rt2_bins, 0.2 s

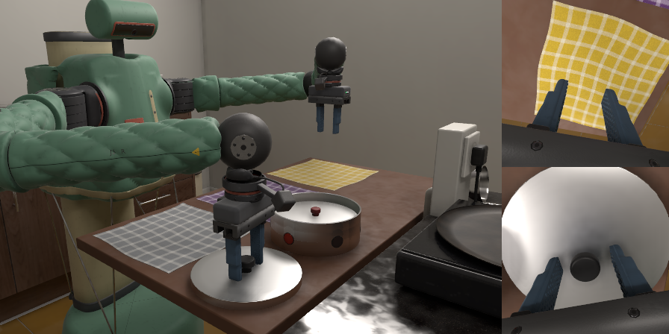R 831 -431 806, 0 0 -100, 0 -100 0, 55. L 720 169 932, 0 0 -100, -99 14 0, 40. Base. Camera 1189 -959 1146, -53 81 -26, 84 54 -2

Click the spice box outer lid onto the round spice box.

0 128 128 128 126 128 128 221 128 128 128 128 128 128 163 128 128 128
